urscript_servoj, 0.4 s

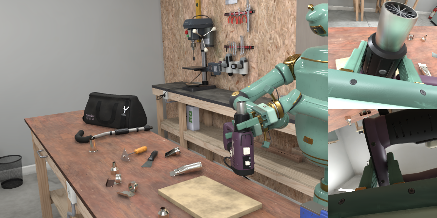R joints 67 11 -96 109 39 -138 150, 499 -18 196, 96 -15 -23, 16 99 2, 18. L joints 73 48 -81 130 30 -85 -76, 532 142 280, 94 -17 -31, -18 -98 -1, 53. Torso joints 427. Base. Camera 1087 1276 613, -25 -95 -21, -96 26 -5
servoj([1.1778, 0.1962, -1.6819, 1.9013, 0.6778, -2.4026, 2.6112]) # right
rq_move(214) # right
servoj([1.2771, 0.8441, -1.4124, 2.2674, 0.5318, -1.4892, -1.3311]) # left
rq_move(133) # left
set_torso([0.427])
set_base([0.000, 0.000, 0.0000])

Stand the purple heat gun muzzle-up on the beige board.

servoj([1.1779, 0.1878, -1.6796, 1.8951, 0.6810, -2.4087, 2.6054]) # right
rq_move(255) # right
servoj([1.2750, 0.8390, -1.4075, 2.2736, 0.5323, -1.4884, -1.3191]) # left
rq_move(156) # left
set_base([0.018, 0.006, -0.0001])
